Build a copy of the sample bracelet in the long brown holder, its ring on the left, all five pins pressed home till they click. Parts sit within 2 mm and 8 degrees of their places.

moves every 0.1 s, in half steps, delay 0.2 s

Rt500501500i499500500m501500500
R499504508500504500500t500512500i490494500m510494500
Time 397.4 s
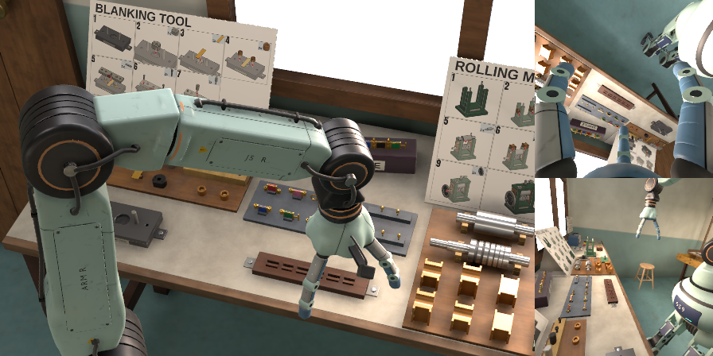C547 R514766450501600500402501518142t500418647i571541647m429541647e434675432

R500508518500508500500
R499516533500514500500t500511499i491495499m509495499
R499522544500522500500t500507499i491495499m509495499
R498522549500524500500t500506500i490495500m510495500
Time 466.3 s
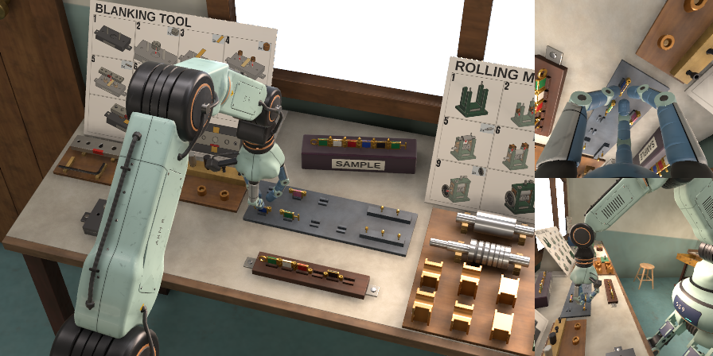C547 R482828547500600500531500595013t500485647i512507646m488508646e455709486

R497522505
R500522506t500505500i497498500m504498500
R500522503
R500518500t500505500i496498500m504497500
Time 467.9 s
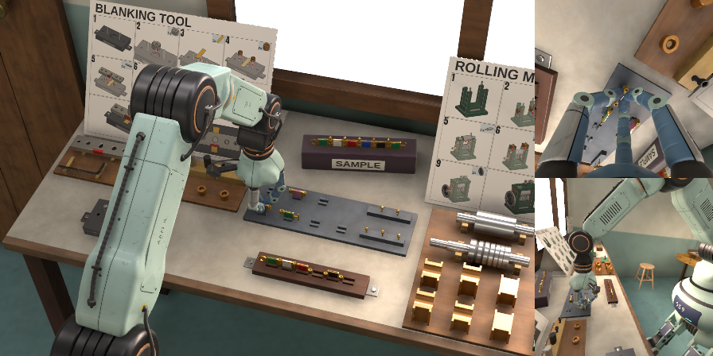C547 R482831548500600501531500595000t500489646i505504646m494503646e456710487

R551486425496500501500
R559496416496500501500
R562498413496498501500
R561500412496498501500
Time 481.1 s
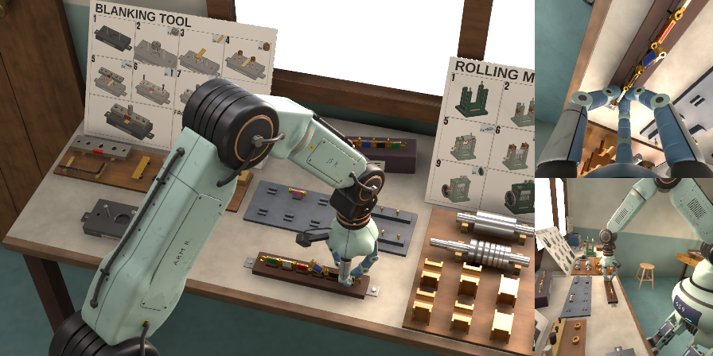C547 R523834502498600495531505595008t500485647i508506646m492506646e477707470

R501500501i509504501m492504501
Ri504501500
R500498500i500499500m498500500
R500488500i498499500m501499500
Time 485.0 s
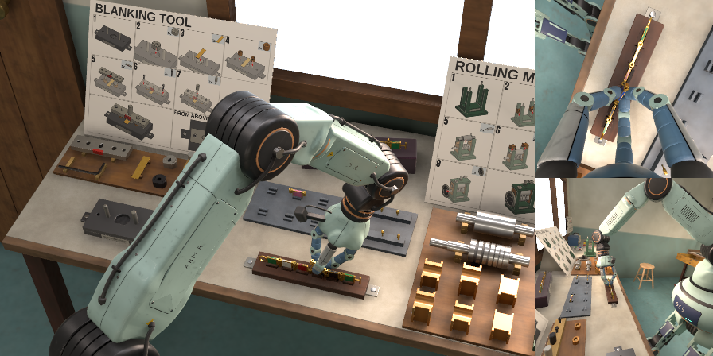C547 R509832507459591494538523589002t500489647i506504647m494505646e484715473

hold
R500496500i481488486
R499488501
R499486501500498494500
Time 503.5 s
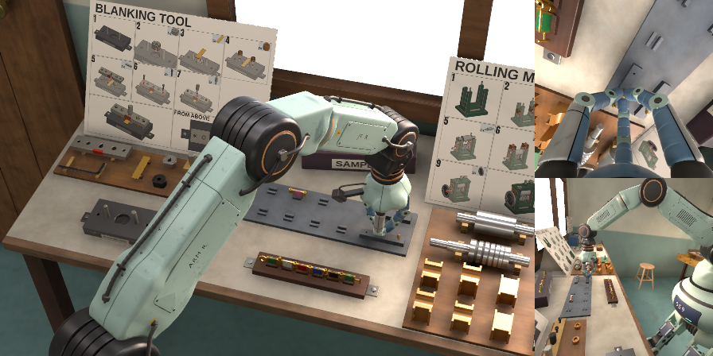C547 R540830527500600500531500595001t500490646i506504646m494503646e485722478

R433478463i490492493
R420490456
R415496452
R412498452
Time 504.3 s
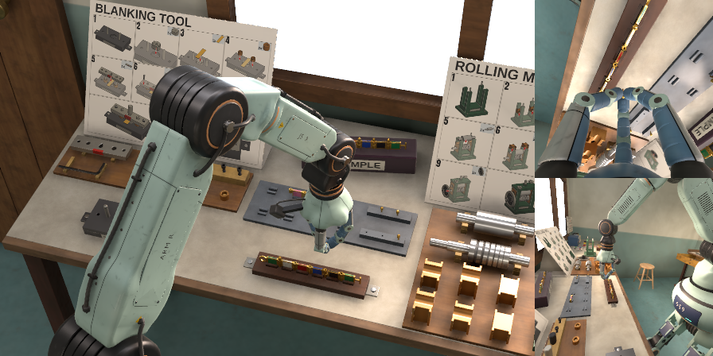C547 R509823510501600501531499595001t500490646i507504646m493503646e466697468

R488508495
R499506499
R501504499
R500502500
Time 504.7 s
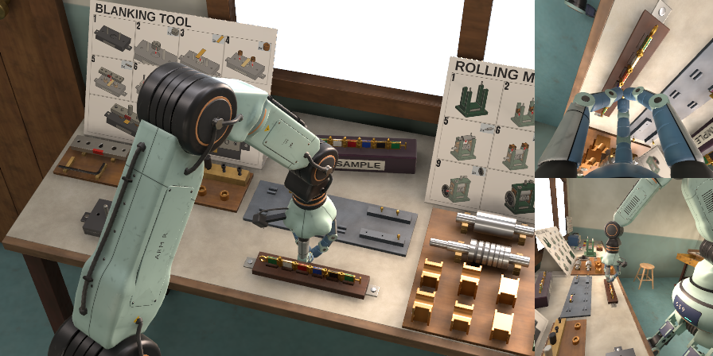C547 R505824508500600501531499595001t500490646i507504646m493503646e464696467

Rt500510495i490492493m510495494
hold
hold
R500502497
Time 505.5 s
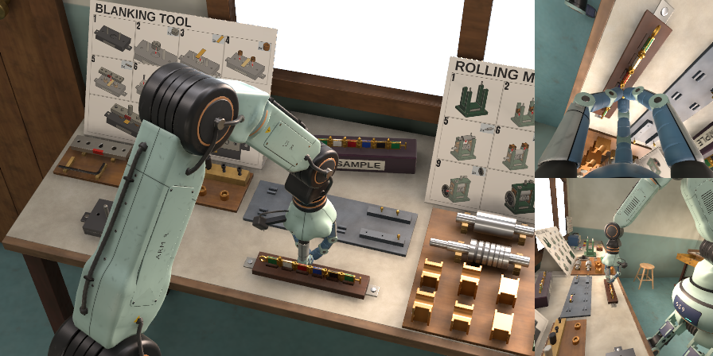C547 R504826507500600500531500595001t500490646i507504646m493503646e465697468

R500510500
R500510500
R500510500
R500510500
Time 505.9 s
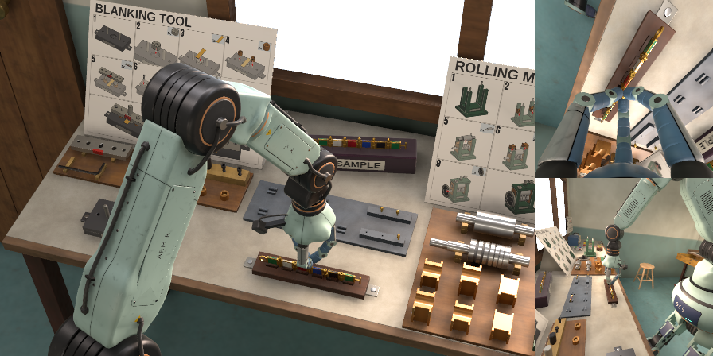C547 R504828507500600500531500595001t500490646i507504646m493503646e465698469

R500510500
R500510500
hold
hold
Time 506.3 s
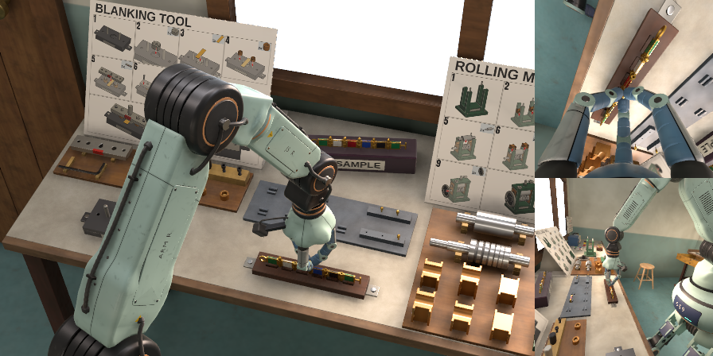C547 R504830507500600500531500595001t500490646i507504646m493503646e466699469

hold
Rt500506497i494495496m506496497
Rt500501499i499499499m501499499
R500498500t500498500i501501500m499501500
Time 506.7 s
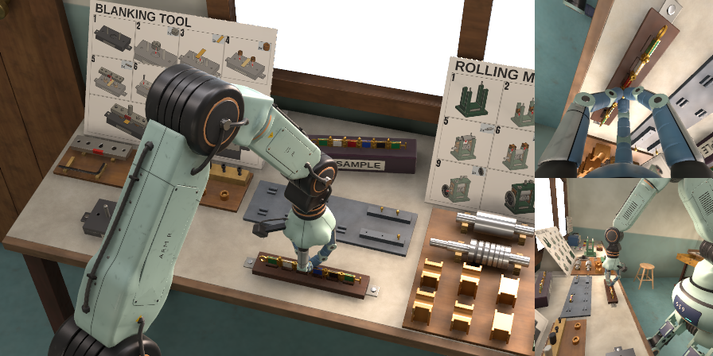C547 R504830507500600500531500595001t500490646i507504646m493503646e466699470

R500490500
R500484500
R500484500
R499490499t500501500i502501500m498501500
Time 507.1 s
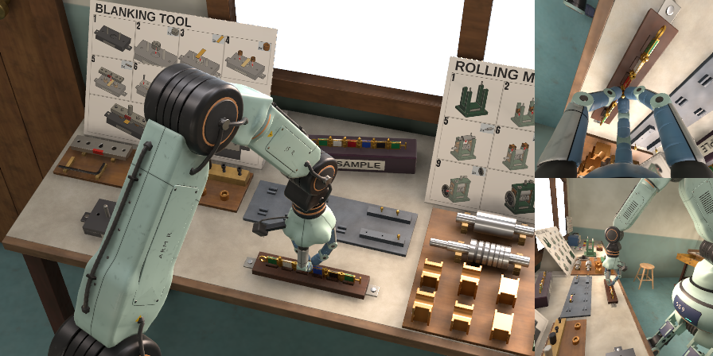C547 R504828507500600501531500595005t500488646i508505646m492504646e465698469

hold
hold
Rt500502501i497499501m502499501
Rt500504500i496498500m504498500
Rt500504500m504498500
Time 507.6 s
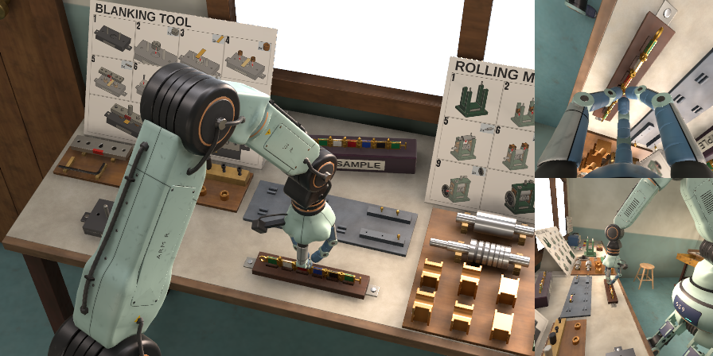C547 R504827507500600500531500595006t500489646i510506646m490505646e465697468

Rt500505500i495497500m505497500
Rt500501500i498499499m502499499
R500502500t500505498i493496496m507496496
Rt500509495i487493492m512493492
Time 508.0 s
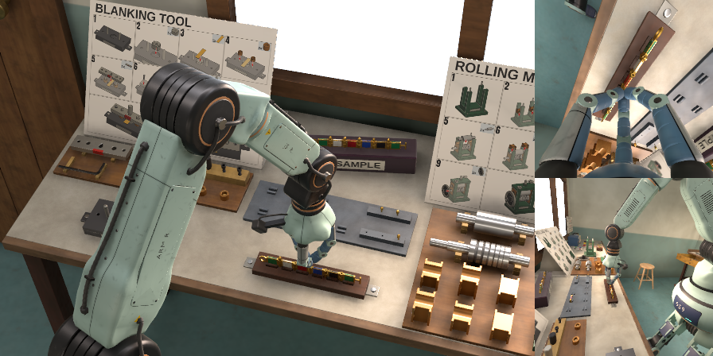C547 R504827507500600500531500595000t500492647i507504648m493504648e465697468

R500504500t500512494i485491491m515491491
R500508500
R500510500t500508496i488493493m511494494
R500512500t500505498i493496496m508496496
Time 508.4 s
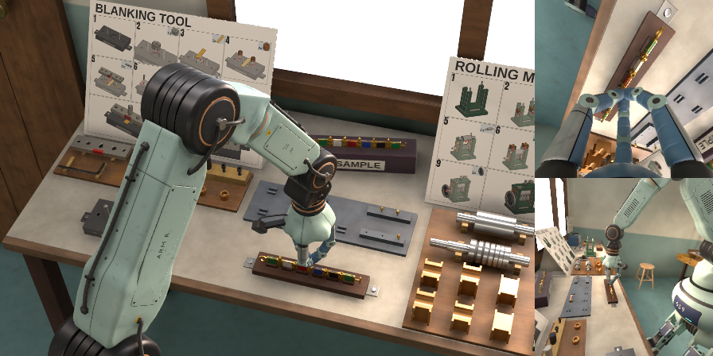C547 R504827507500600500531500595000t500493646i506503647m494503646e465697468

R500514500
R499514499t500505497
R499512499
hold
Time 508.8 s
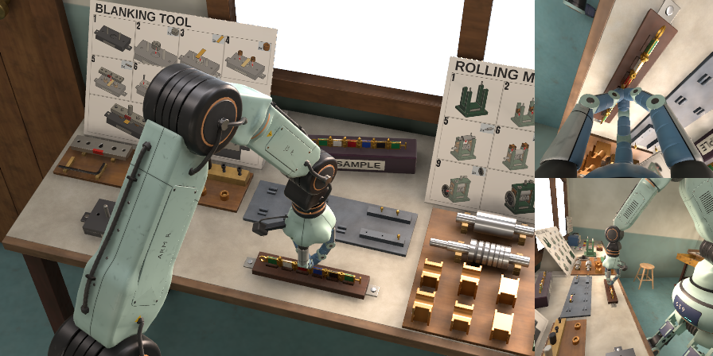C547 R504829507500600501531499595000t500494647i505502647m495503647e466698469

R500510500
hold
hold
R499498499t500505498i493497497m506496497
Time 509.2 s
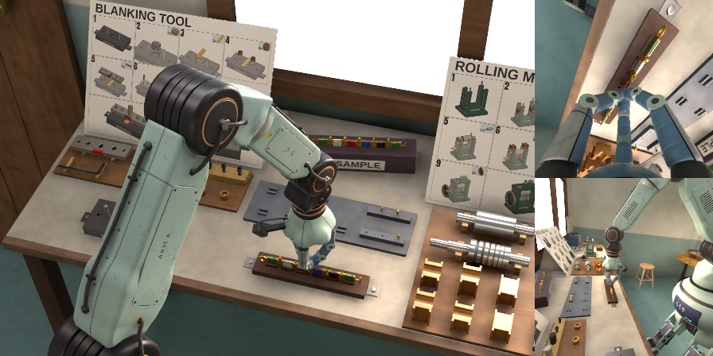C547 R504829507500600501531499595000t500494646i505502646m496503646e466699469

R503486500t500502499i497499499m502499499
R522478510t500496500i504502500m496502500
R544476520t500492500i507505500m492504500
R569486530i506504499
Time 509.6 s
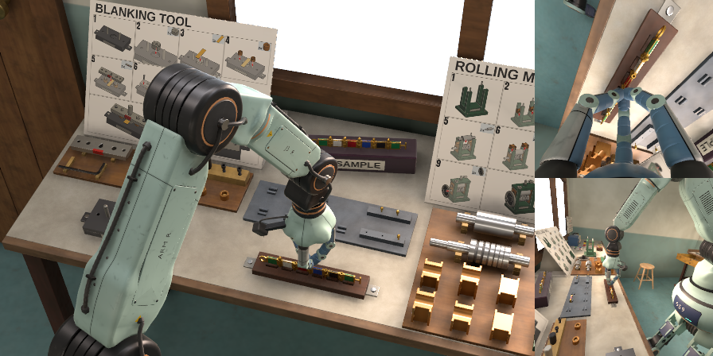C547 R505827507500600500531500595000t500493647i506503647m495503647e466698468

R588496536m495503500
R597502540
R600502540
R597500540i501501500
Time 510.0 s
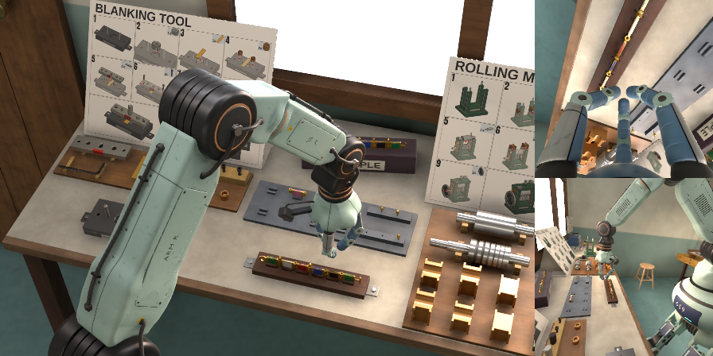C547 R521825514499600500531500595012t500485647i512507646m488507647e475706471

R593500538
R576502531
R555504523
R530506513
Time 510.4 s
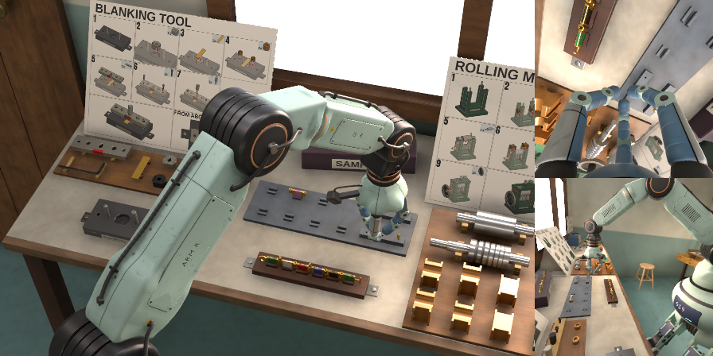C547 R542825522499600500531500595014t500485647i513507646m487507647e485719475

R512508505
R503506503
hold
R500502500
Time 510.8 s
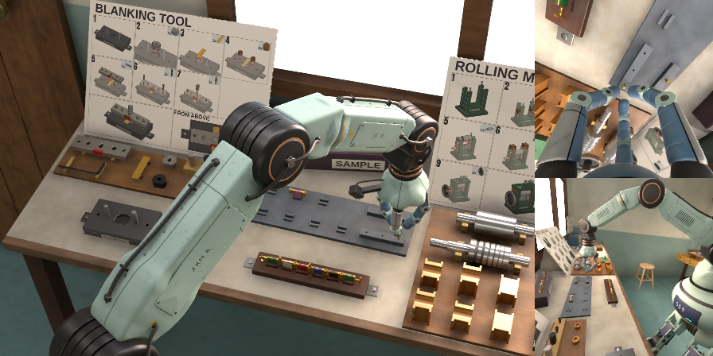C547 R548826524500600500531500595014t500485647i513508646m487507647e488723476

hold
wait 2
R499508499
R499518499
R500524500
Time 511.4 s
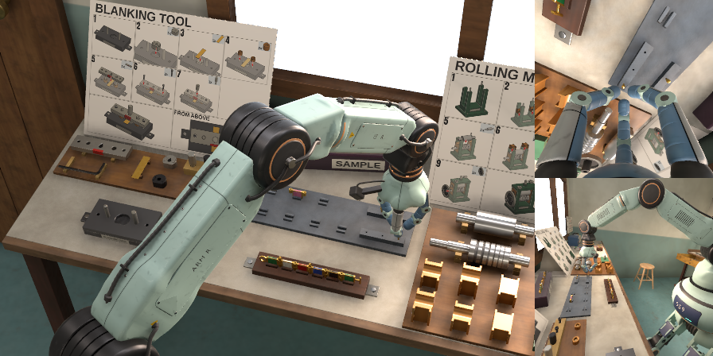C547 R548826524500600500531500595014t500485647i513508646m487507647e488723476

R500524500t500505500i496498500m504497500
R500522500
R500516500t500505500i496498500m505497500
R500508500t500505500i496497500m505497500
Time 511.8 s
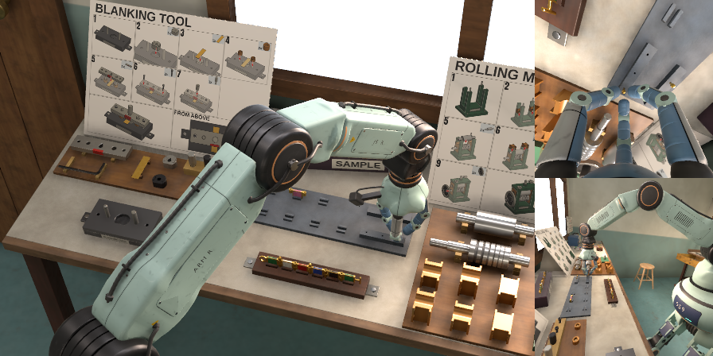C547 R548831524500600500531500595010t500487647i512507647m489506647e489726477

Rt500505500i496497500m505497500
Rt500501499i498499499m503499498
R500502500t500504497i493496496m507496495
Rt500508495i489494492m512494492
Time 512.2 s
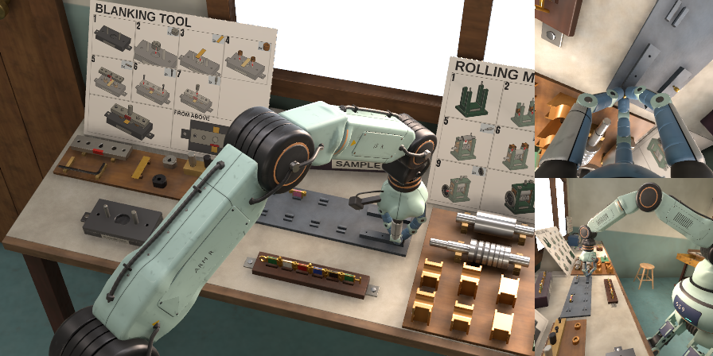C547 R548833524500600500531500595003t500492647i509505648m492504648e489726477

Rt500510495i488493492m512493492
R500498500t500509495
R500490500
R500478500m512495493
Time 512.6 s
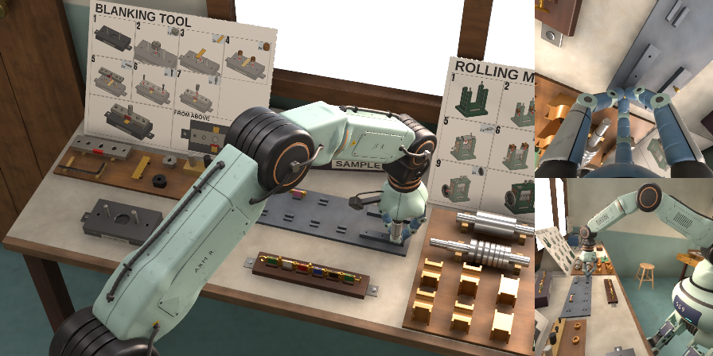C547 R548833524500600500531500595001t500492646i508505646m493503646e489727477

R495464497
R485456489
R466464474
R449476460
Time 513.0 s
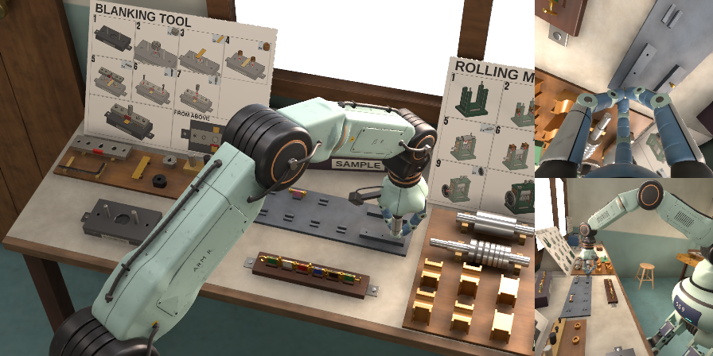C547 R547827524500600500531500595001t500493646i508505646m493503646e487721475

R433488452
R427496447
R427498445
R432498448
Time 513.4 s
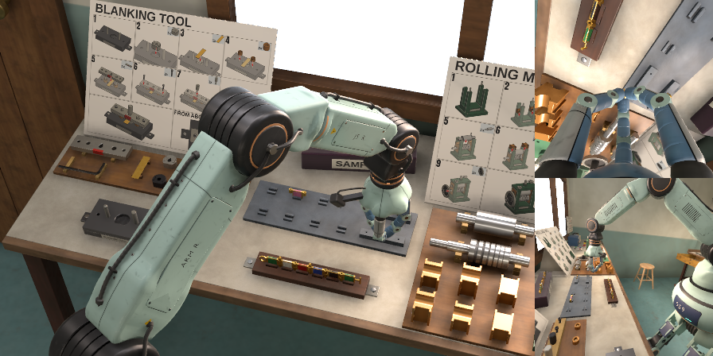C547 R535823515500600501531499595001t500493646i508505646m493503646e478707470

R443500457
R458504471
R477508483
R492510494
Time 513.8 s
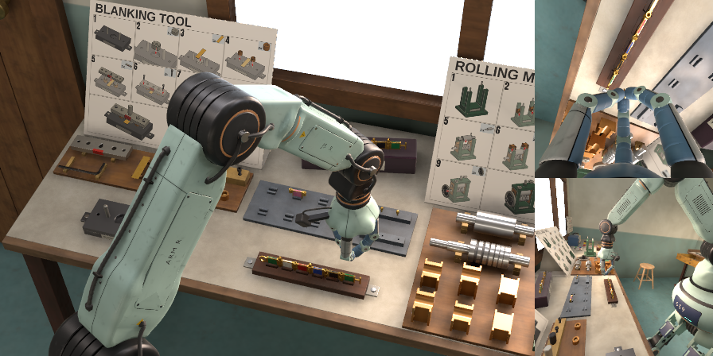C547 R521823505500600501531499595001t500493646i508505646m493503646e471699466

hold
R500504500
Rt500507496i487493492m513496493
hold
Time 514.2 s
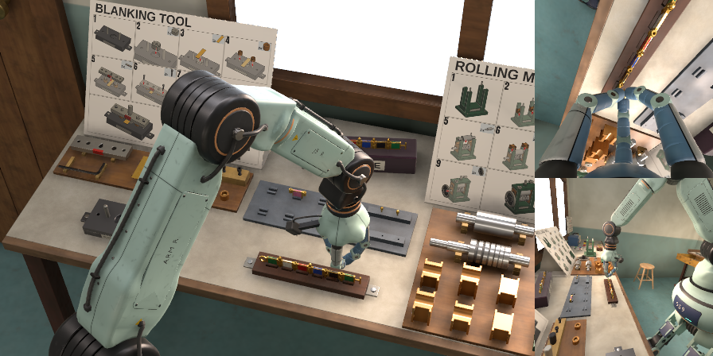C547 R519824503500600500531500595001t500493646i508505646m493503646e472699466

hold
R499502499
R498504494
R499506490
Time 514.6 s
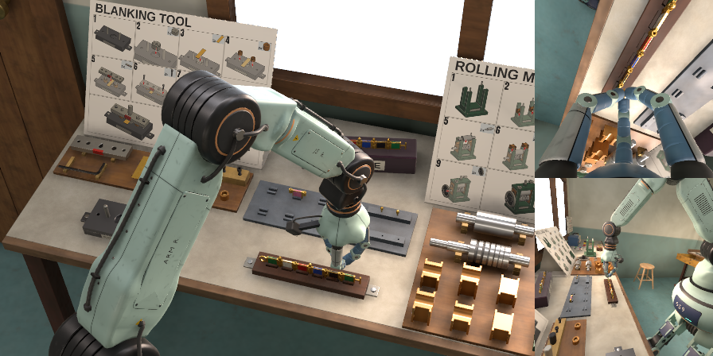C547 R519825503500600500531500595001t500492646i508505646m493504646e472700466

R501508492
R500508497
R500510500
R501510501
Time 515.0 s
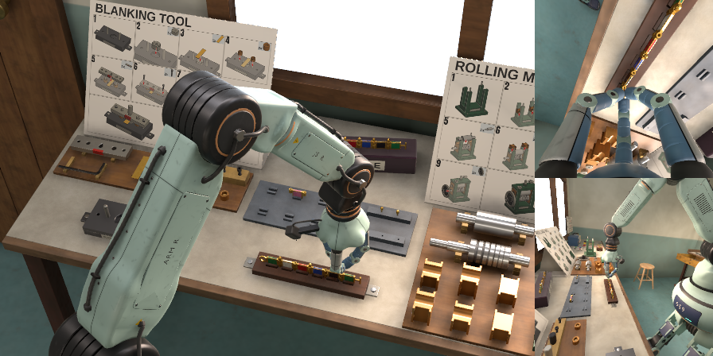C547 R519826502500600500531500595001t500492646i508505646m493504646e472700466

R500510500
R500508500
R500510500
R500512500
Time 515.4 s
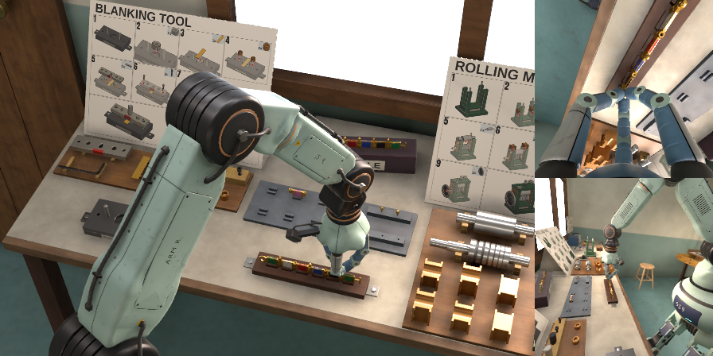C547 R519828502500600500531500595001t500492646i508505646m493504646e473701467

hold
R500504500
hold
hold
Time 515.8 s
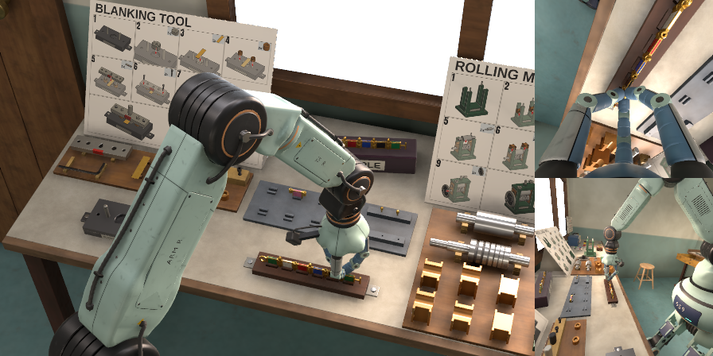C547 R519830502500600500531500595001t500492646i508505646m493504646e474702467

Rt500505498i491495495m508497496
Rt500502500i497499499m503499499
Rt500499500i501501500m499501500
Rt500498500i502501500m499501500
hold
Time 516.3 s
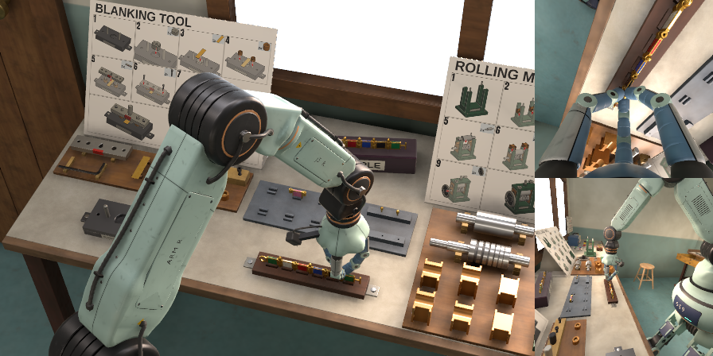C547 R519830502500600500531500595002t500492647i509505646m493504647e474702467

hold
R500498500
R500490500
R500484500
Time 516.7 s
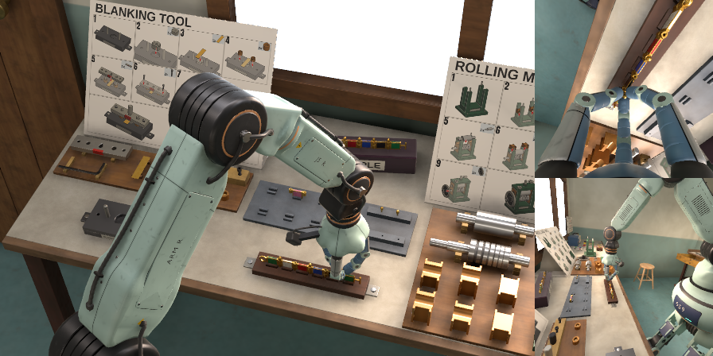C547 R519830502500600500531500595005t500490646i511506646m492505646e474702467

R499486501
R499490501i499500500m498501500
Rt500499500
hold
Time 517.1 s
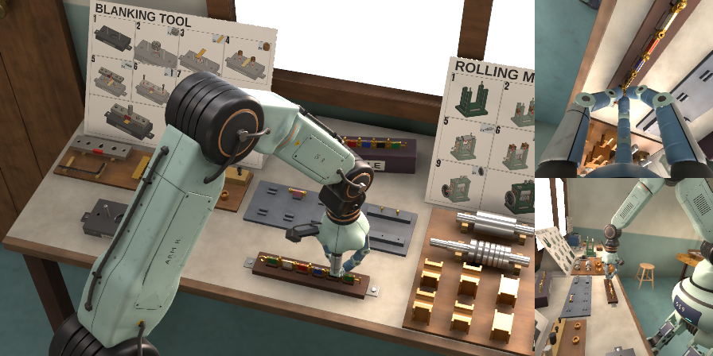C547 R519827502500600500531500595005t500490646i511506646m492505646e472700466

Rt500504500i496498500m504498500
hold
Ri496497500
Rt500504500i496497500m504497500
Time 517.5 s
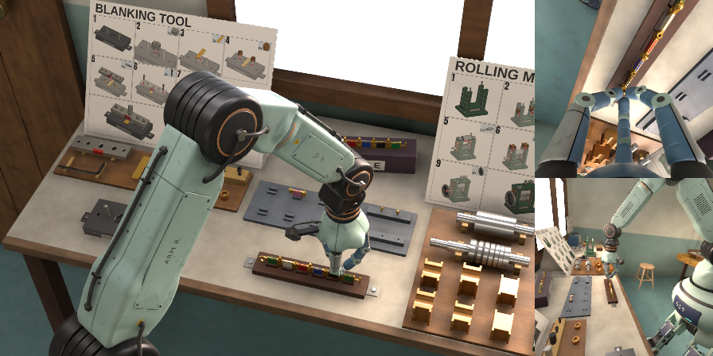C547 R519827502500600500531500595002t500492647i508505647m492505647e472700466

Rt500503499i496497498m504497498
Rt500507497i492495495m509494495
R500502500t500511494i487492491m514492491
R500506500t500512494i486492491m515492491
R500510500m514492491
R500510500t500508496i491495495m511493494
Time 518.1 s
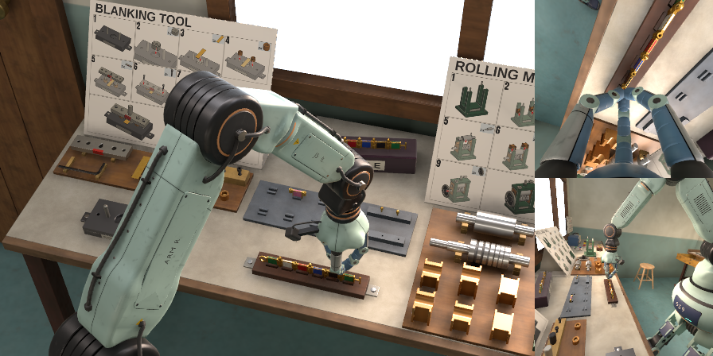C547 R519827502500600500531500595000t500494647i506503646m494504647e472700467

R500512500t500506497i493496497m507495496
R500514500i493496496
R500514500
R500512500
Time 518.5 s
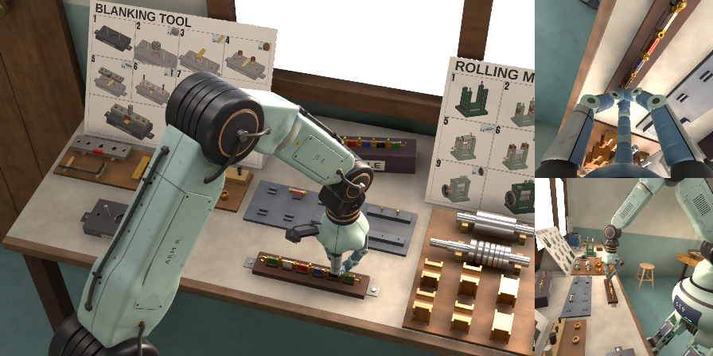C547 R519829502500600500531500595000t500494647i505503646m495503647e473701467

hold
hold
R500498500t500504498i495497498m505497497
R503486503t500501499i499499499m501499499
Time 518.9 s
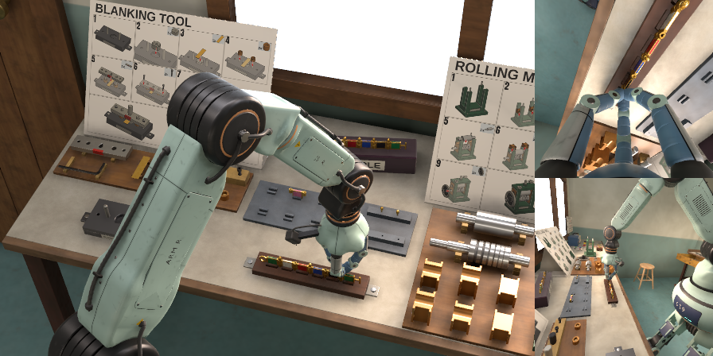C547 R519829502500600501531499595000t500494647i505503646m495503647e473701467

R510478520t500494500i505503500m494503500
R522476542t500492499i507504500m493504499
R536486564
R546498582t500496500
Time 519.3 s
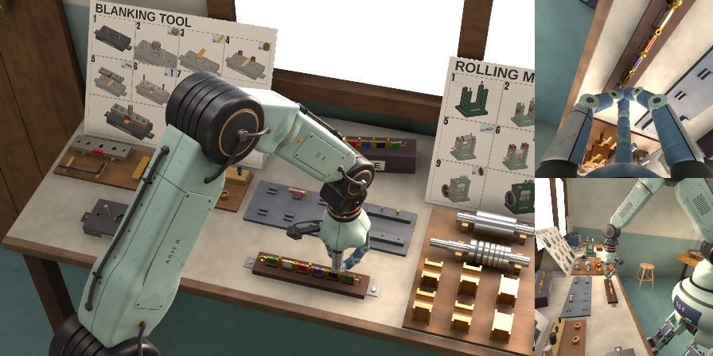C547 R520826505500600500531500595002t500491647i508504646m492504647e473702468

R550502592
R550500592
R548500591
R547502586
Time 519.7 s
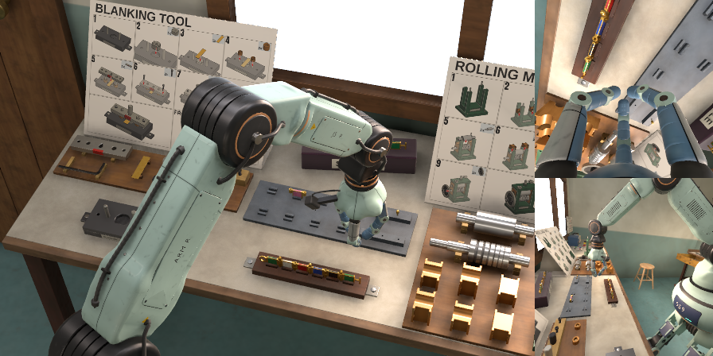C547 R530825523500600500531500595013t500485646i512507646m487507646e479714476

R540502572
R528504553
R515506529
R508508512
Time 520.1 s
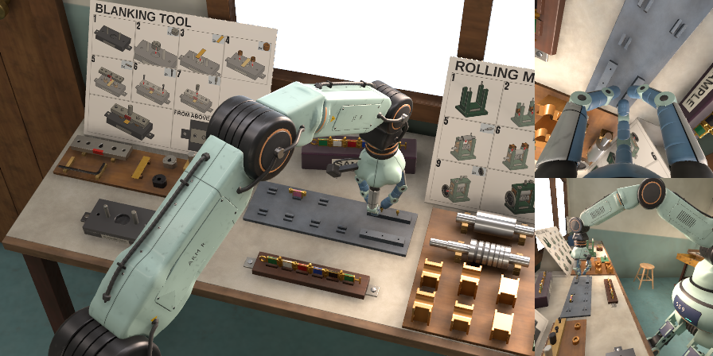C547 R540825540500600500531501595013t500485647i513507646m487507646e484729483

R503506503
hold
hold
hold
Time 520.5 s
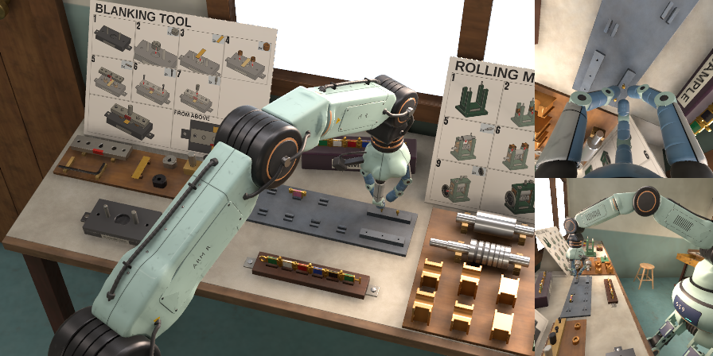C547 R541826542500600500531500595013t500485647i513507646m487507646e485732484

R500510500
R501520499
R500526500
R500526500t500505500i496498500m504498500
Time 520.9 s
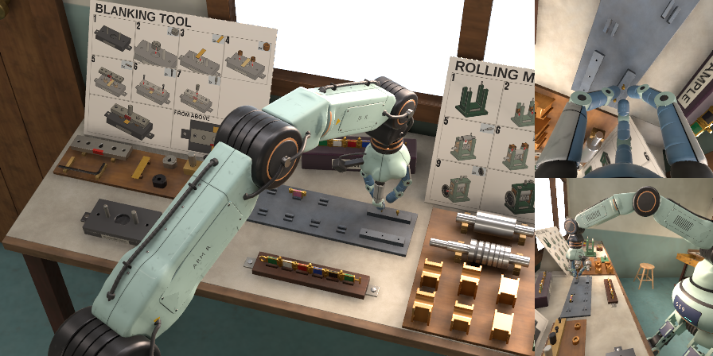C547 R541828542500600500531500595013t500485647i513507646m487507646e485733484

R500522500
R500516500t500505500m504498500
R500510500t500505500i496498500m504498500
Rt500505500i496498500m504498500
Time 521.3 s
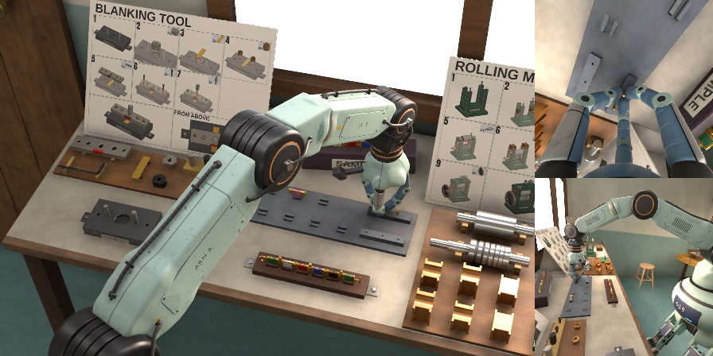C547 R541833542500600500531500595006t500490647i509505646m490505647e486735485

Rt500501499i499499499m502499499
Rt500504497i494497496m506497496
Rt500507495i490494493m511494493
Rt500509495i488493492m512493492
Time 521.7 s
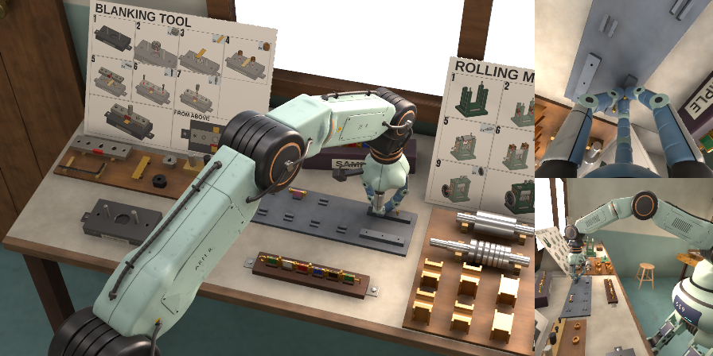C547 R541833542500600500531500595003t500491647i509505647m491505647e486735485

R500498500
R500488500
R499474499
R492458494i488495494
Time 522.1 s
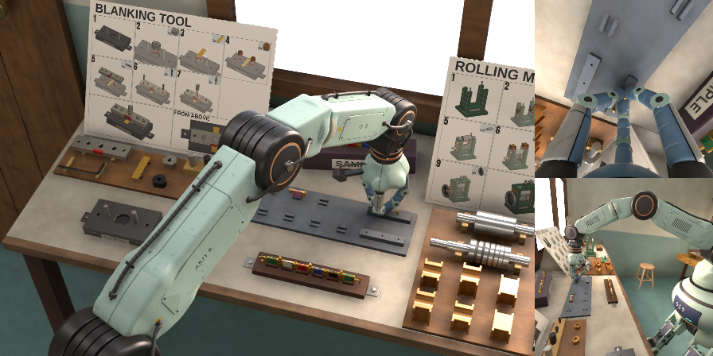C547 R541832542500600500531500595001t500493646i508504646m492504646e486735485

R481452485
R457462466
R434478449
R421490441
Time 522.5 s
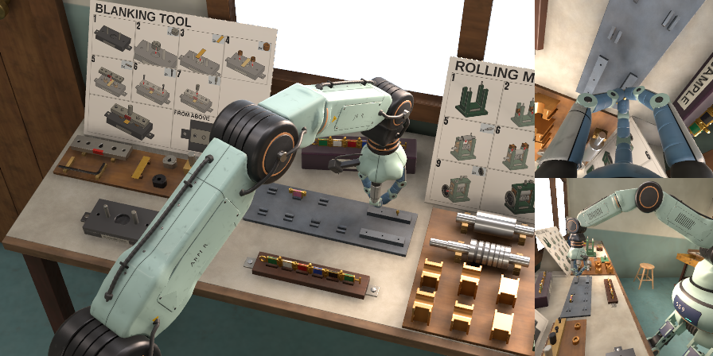C547 R536824539500600501531499595001t500493646i508504646m492504646e482724482

R417496437
R417500437i488494493m512495494
R417500437
R417500437
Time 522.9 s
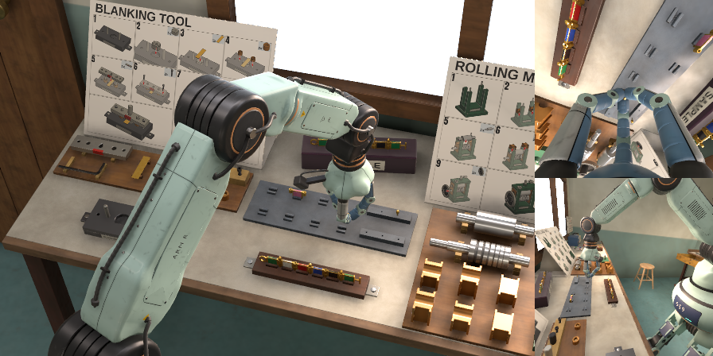C547 R519823526501600501531499595001t500493646i508504646m492504646e471707475

R420498440
R432500448
R449502460
R472506477
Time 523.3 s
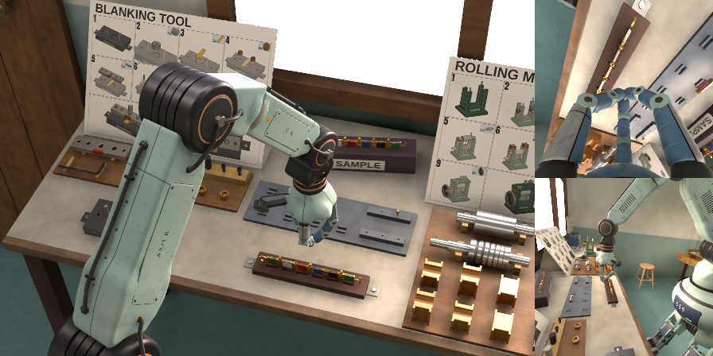C547 R502823513501600501531499595001t500493646i508504646m492504646e462696469

R489510491
R497508497
R499504499
hold
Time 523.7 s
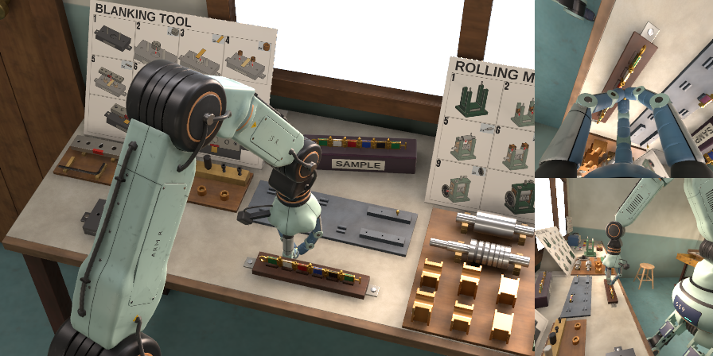C547 R498824510500600501531499595001t500493646i508504646m492504646e461695468

Rt500507496m513495492
hold
hold
R500502500
R497506497
